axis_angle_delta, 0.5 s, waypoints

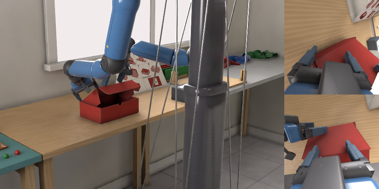R 467 44 179, 50 7 -86, 13 -99 0, 90. L 564 118 104, 32 -59 -74, -41 -79 46, 94. Base. Camera -1184 1132 675, 76 -59 -27, -61 -79 1

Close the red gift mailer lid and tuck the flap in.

right position: -5.7 1.5 0.7; rotation: 0.14 -0.99 0.00 2.7
left position: -0.7 0.0 -0.4; rotation: -0.37 -0.33 0.87 0.2
base: 0.0 0.0 0.0
